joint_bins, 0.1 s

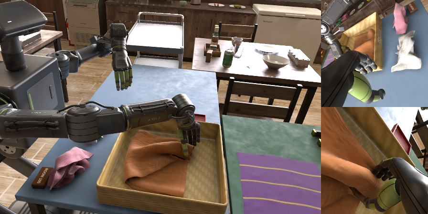R joints 99 2 -104 39 120 -64 -61, 637 5 45, 22 -22 -95, 4 97 -22, 60, tips 15 10 124, 21 88 125, 4 84 125, -12 84 122, -27 86 109. L joints 79 75 -44 129 117 -83 -7, 315 219 169, 0 1 -100, -41 91 1, 52, tips 15 -14 124, 21 -80 125, 4 -80 125, -12 -81 122, -28 -83 109. Torso joints 242. Base. Camera 625 -737 667, -11 85 -52, 99 16 5

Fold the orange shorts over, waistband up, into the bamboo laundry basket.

132 131 122 132 140 130 126 176 128 128 128 128 128 128 128 128 128 128 128 128 128 128 128 128 128 128 128 128 128 128 137 128 128 128 128 128 128 128 128 128 128 128 128 128 128 128 128 128 128 128
